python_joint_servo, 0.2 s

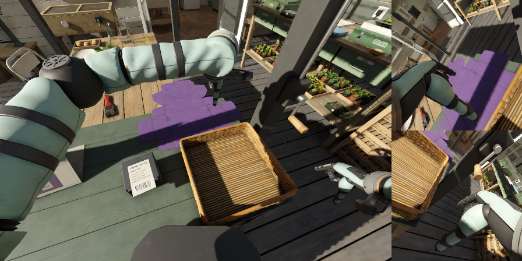R joints -60 83 42 143 65 -54 64, 284 -389 138, -3 1 -100, 100 -2 -3, 60, tips 13 -11 103, 13 88 104, 5 36 63. L joints 100 24 -73 80 90 -101 110, 556 -65 256, 0 0 -100, -100 0 0, 60, tips 13 11 103, 13 -88 104, 5 -36 63. Torso joints 257. Base. Head 0 45. Camera 130 -2 578, 63 0 -78, 0 -100 0
right.servo_j([-1.039, 1.451, 0.727, 2.502, 1.130, -0.936, 1.116])
right.gripper.move(0.060)
right.move_thumb(0.013, -0.011, 0.103)
right.move_index(0.013, 0.088, 0.104)
right.move_middle(0.005, 0.036, 0.063)
left.servo_j([1.752, 0.414, -1.266, 1.398, 1.579, -1.760, 1.913])
left.gripper.move(0.060)
left.move_thumb(0.013, 0.011, 0.103)
left.move_index(0.013, -0.088, 0.104)
left.move_middle(0.005, -0.036, 0.063)
torso.move(0.257)
base.move(0.000, 0.000, 0.000)
head.move(-0.001, 0.780)

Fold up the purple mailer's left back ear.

right.servo_j([-0.900, 1.409, 0.636, 2.488, 1.160, -0.991, 1.104])
right.move_thumb(0.013, -0.010, 0.103)
right.move_index(0.013, 0.089, 0.104)
left.move_thumb(0.013, 0.010, 0.103)
left.move_index(0.013, -0.089, 0.104)
head.move(0.001, 0.779)
